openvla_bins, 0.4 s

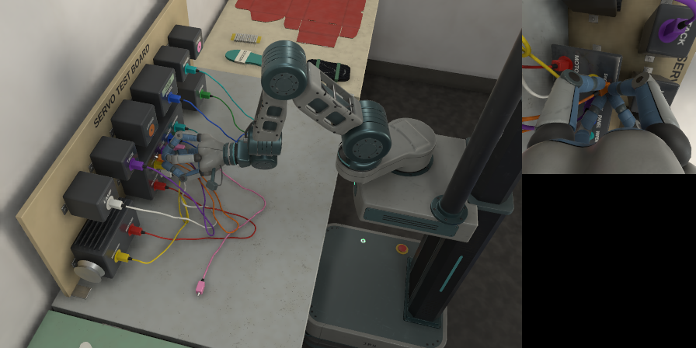R -250 -47 1316, -99 3 14, -5 -98 -20, 13, tips 0 -22 155, 11 0 150, 0 10 149, -19 0 154. Base. Camera 1932, 1 -65 -76

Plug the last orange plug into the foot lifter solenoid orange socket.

133 125 124 126 133 127 0 128 142 117 110 128 111 128 111 112 146 128 109 128 128 128
